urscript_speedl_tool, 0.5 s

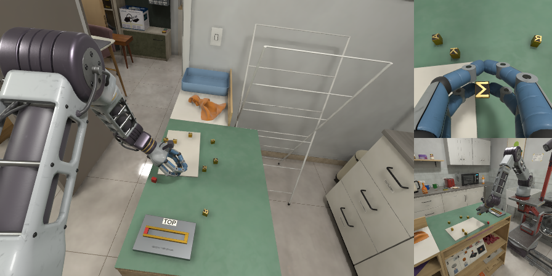R -42 640 502, 74 68 -4, -9 4 -100, 0, tips 18 -4 146, 18 7 146, -18 14 146, -18 -16 146. Base. Camera 730, 7 68 73, 100 -10 0

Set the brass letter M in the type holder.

speedl(in_tool([0.063, 0.251, 0.025, 0.09, 0.04, 0.00]), a=5)
rq_move(255)
set_thumb([0.000, 0.000, 0.000])
set_index([0.000, 0.000, 0.000])
set_middle([0.000, 0.000, 0.000])
set_ring([0.000, 0.000, 0.000])
set_base([0.000, 0.000, 0.000])
